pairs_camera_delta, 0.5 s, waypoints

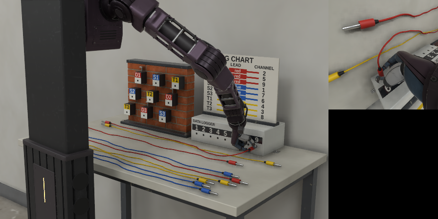R 323 143 1787, 79 53 31, -59 52 62, 9, tips 14 24 104, 13 55 105, 6 37 57, -8 35 50, -18 33 46. Base. Camera 561, 0 -98 -22

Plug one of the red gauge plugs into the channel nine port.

position x=-1 y=+2 z=-3 rotation rx=-0.3 ry=+0.3 rz=+0.4 grip=-9 thumb thumb_x=-1 thumb_y=+9 thumb_z=-1 index index_x=+2 index_y=-10 index_z=-1 middle middle_x=+0 middle_y=+0 middle_z=+5 ring ring_x=+0 ring_y=-1 ring_z=+6 little little_x=+0 little_y=+0 little_z=+4 | base forward=+0 left=+0 turn_left=+0.0
